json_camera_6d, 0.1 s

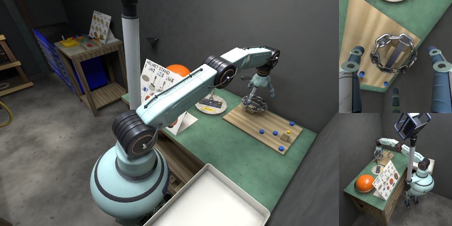R 500 -101 1008, 15 67 72, 74 -56 38, 142, tips 0 -82 147, 71 41 147, -71 41 147. Base. Camera 738, -1 -75 -66
{"arm": {"position": [0.500, -0.101, 1.008], "rotation": [-0.662, -0.477, 0.577, 0.735, -0.564, 0.377], "gripper": 0.142, "thumb": [0.000, -0.082, 0.147], "index": [0.071, 0.041, 0.147], "middle": [-0.071, 0.041, 0.147]}, "base": [0.000, 0.000, 0.000]}

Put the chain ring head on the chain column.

{"arm": {"position": [0.505, -0.092, 1.020], "rotation": [-0.662, -0.477, 0.578, 0.734, -0.567, 0.373], "gripper": 0.142, "thumb": [0.000, -0.082, 0.147], "index": [0.071, 0.041, 0.147], "middle": [-0.070, 0.041, 0.147]}, "base": [0.000, 0.000, 0.000]}
